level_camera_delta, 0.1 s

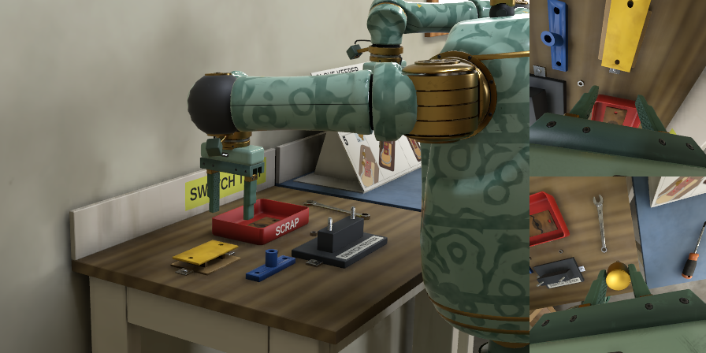R 247 325 1798, -1 100 0, 56 1 83, 37. L -55 451 1555, -1 100 0, -84 -1 55, 66. Base. Camera 1387, 0 24 97, 100 -1 0

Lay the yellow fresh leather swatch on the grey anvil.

R500499500500500500495 L477505454499500500500 B500500500
